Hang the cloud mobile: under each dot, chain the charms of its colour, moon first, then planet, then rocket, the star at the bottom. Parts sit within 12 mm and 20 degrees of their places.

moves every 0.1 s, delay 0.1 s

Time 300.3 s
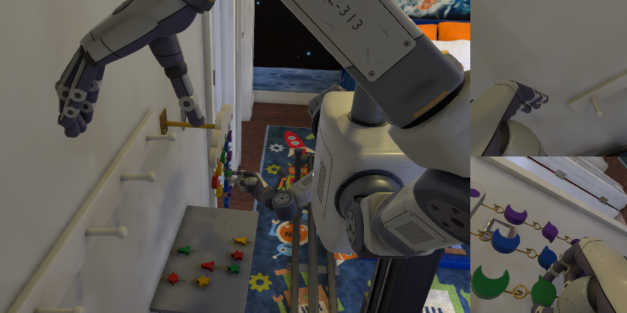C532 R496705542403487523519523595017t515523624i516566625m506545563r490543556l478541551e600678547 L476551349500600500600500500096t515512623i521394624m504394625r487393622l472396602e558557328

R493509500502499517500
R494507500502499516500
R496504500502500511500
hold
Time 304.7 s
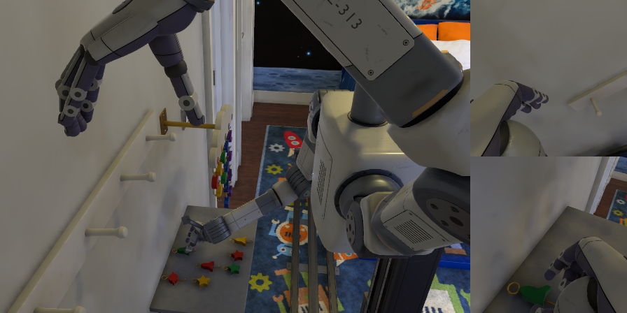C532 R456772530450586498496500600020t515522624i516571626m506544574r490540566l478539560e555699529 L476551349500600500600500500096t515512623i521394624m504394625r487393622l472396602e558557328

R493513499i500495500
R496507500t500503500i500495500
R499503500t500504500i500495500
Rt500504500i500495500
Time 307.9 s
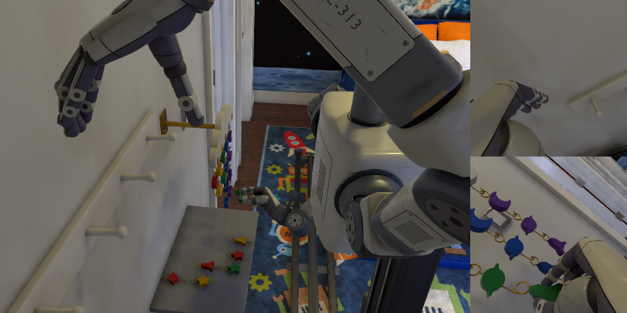C532 R505722540401496513513500599006t515531624i516558625m507545563r490543555l478542550e607680538 L476551349500600500600500500096t515512623i521394624m504394625r487393622l472396602e558557328

R499500501
R492500503498501500500
R484499505497502501500
R481499505
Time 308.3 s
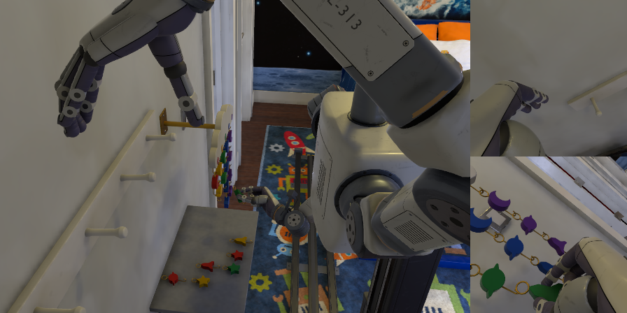C532 R504722541401497514514501599006t515531624i516558625m507545563r490543555l478542550e606680538 L476551349500600500600500500096t515512623i521394624m504394625r487393622l472396602e558557328

R483500503
R488501502
R492502501
R494505501500500506500
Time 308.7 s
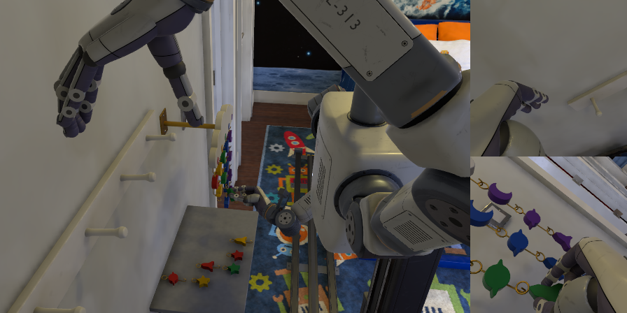C532 R498722542401496515515503599006t515531624i516558625m507545563r490543555l478542550e603683537 L476551349500600500600500500096t515512623i521394624m504394625r487393622l472396602e558557328

R494509501501500512500
R493511501502500516500e479518491
R493510501503500517500e476518491
R493508501503500518500
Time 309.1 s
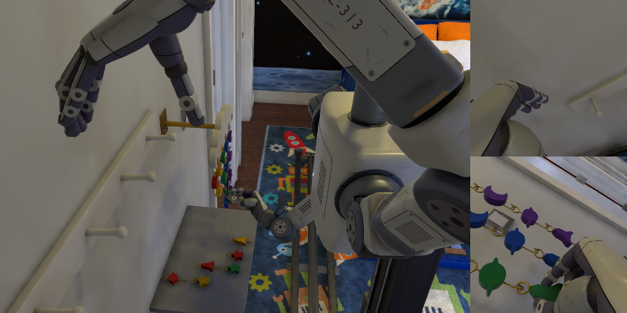C532 R495724543403481515515503599006t515531624i516558625m507545563r490543555l478542550e598688535 L476551349500600500600500500096t515512623i521394624m504394625r487393622l472396602e558557328

R494507500502500517500
R496504500501500511500
hold
hold
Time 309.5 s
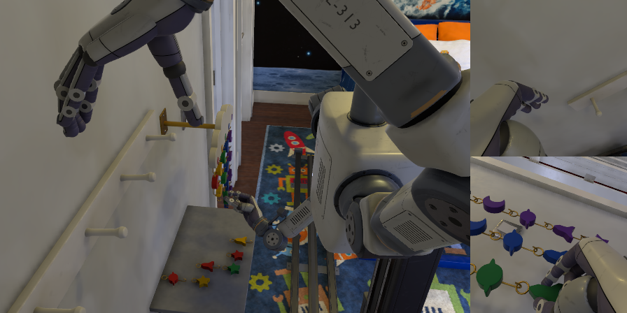C532 R493726543408462514514504599006t515531624i516558625m507545563r490543555l478542550e590694531 L476551349500600500600500500096t515512623i521394624m504394625r487393622l472396602e558557328

hold
R501500500t501506499i501494499
Rt499500500i500499500
R502500500t500498500i500502500
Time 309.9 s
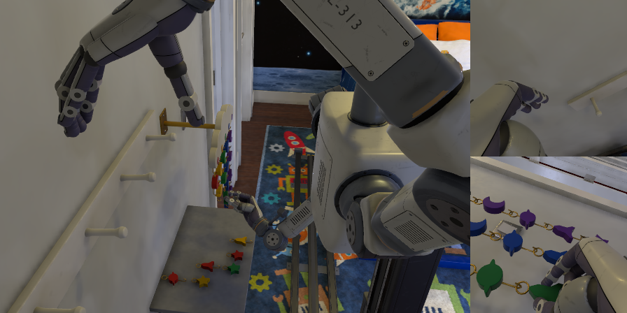C532 R494726543408462514514504599006t515531624i516559626m507545563r490543555l478542550e590694531 L476551349500600500600500500096t515512623i521394624m504394625r487393622l472396602e558557328

R505500500t500496500i499504500
R516502498500500497500t500490500i499513499m500500502r500499502l500499501
R525505497499500492500t500487500i499517499m500501504r500498506l501498505
R528511496498500486500t500492500i500512499m500499504r500499504l500499504
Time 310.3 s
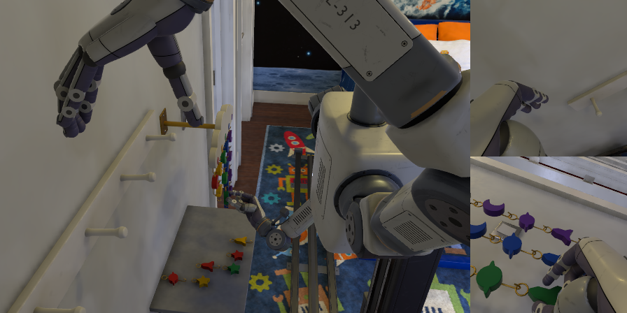C532 R497727542408465514514503599017t515524624i515566625m507545564r490543556l478541551e591693531 L476551349500600500600500500096t515512623i521394624m504394625r487393622l472396602e558557328

R524515497498500482500t500497500i500506500m500498508r500497504l501498506
R515518498498499480500m500498507r500499505
R508520500497499479500r500499505l501499504e513488508
R504520501497499479500m499500503e509490508
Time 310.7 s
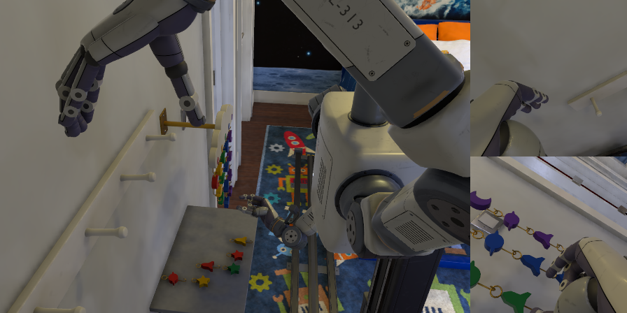C532 R505733541402488515514503599027t515518624i515576625m507543572r490540563l479539557e601688533 L477551349500600500600500500096t515512623i521394624m504394625r487393622l472396602e558557328

R504521501497500478500r500500502e508491507
R504520500498500478500l500500501
R503520500497499478500i500499500
R503520501497499478500
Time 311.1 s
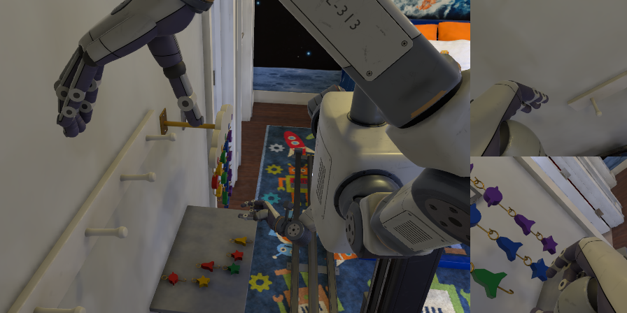C532 R507742541402517514515502599027t515518624i515576625m506543574r490540566l479539559e604684535 L476551349500600500600500500096t515512623i521394624m504394625r487393622l472396602e558557328

R503521501497499478500
R502520500497500479500
R502521500497500479500
R502520501498500479500e495500506
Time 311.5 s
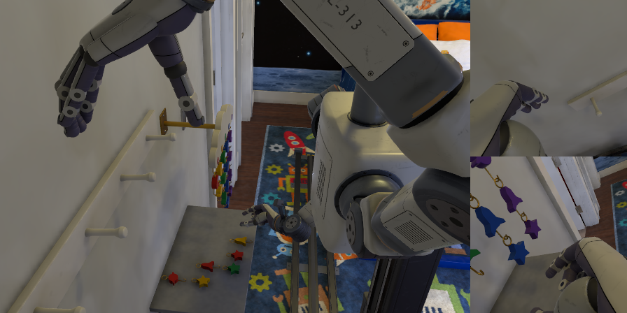C532 R508751542411544512515502599026t515518624i515575625m506543574r490540566l479539560e605682536 L476551349500600500600500500096t515512623i521394624m504394625r487393622l472396602e558557328

R502521501498499478500
R502521501497499478500
R502521500497499478500
R502521501497499478500
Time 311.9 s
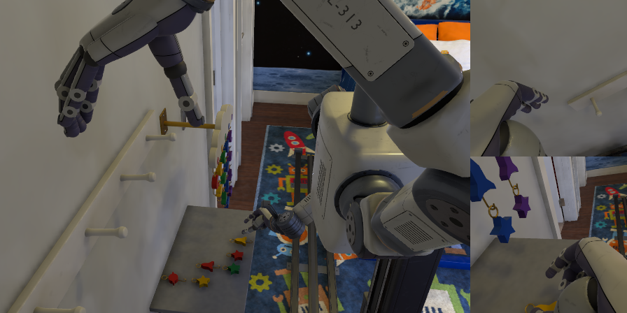C532 R510760542427568510514501599026t515518624i515575625m506543574r490540566l479539560e603683538 L476551349500600500600500500096t515512623i521394624m504394625r487393622l472396602e558557328

R501521501497499479500
R501518501498500482500
R501513500499500487500
R501507500499500492500
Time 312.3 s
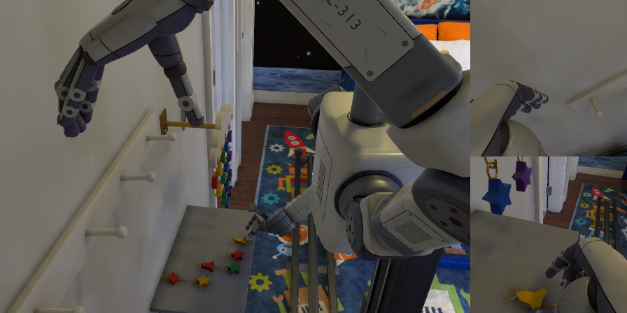C532 R511768542445583507513500599026t515518624i515575625m506543574r490540566l479539560e598685540 L476551349500600500600500500096t515512623i521394624m504394625r487393622l472396602e558557328

hold
hold
hold
R492504501500498501500t500505500i500495500
R484510501500496501500
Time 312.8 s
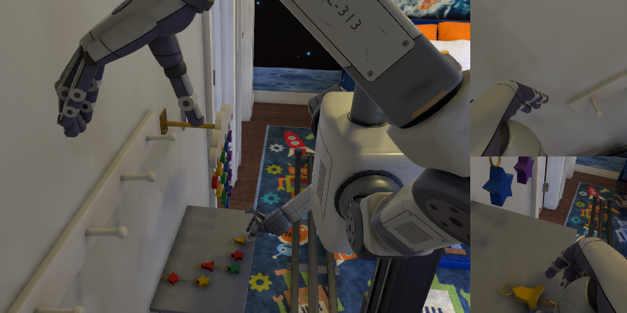C532 R511770542451587506513500599026t515518624i515575625m506543574r490540566l479539560e596686540 L476551349500600500600500500096t515512623i521394624m504394625r487393622l472396602e558557328

R482515501500496500500
R486516501t500504500i500495500
R492513501t500504500
R497507500i500495500
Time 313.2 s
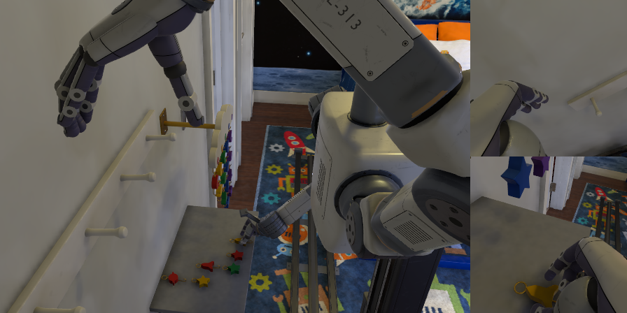C532 R505775542450587504509500600019t515523624i515571625m506543574r490540566l479539560e592689539 L476551349500600500600500500096t515512623i521394624m504394625r487393622l472396602e558557328

R500503500t500504500i500495500
Rt500504500i500495500
Rt500504500i500495500
Rt500504500i500495500
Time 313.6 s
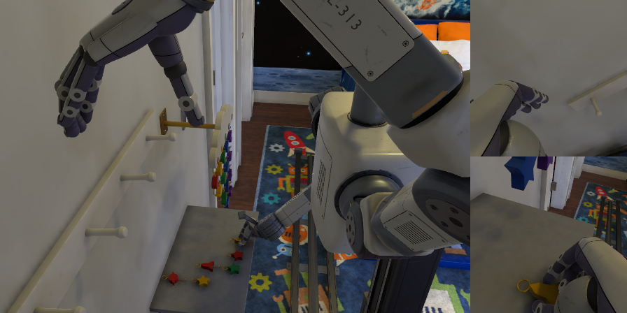C532 R505776542450587504509500600011t515528624i515565625m506543574r490540566l479539560e591690538 L476551349500600500600500500096t515512623i521394624m504394625r487393622l472396602e558557328

Rt500504500i500495500
R500500500t500504500i501495500
Rt500501499i500498499
R502495499501500501500t500505498i501494498m500500499r500500499l500500499
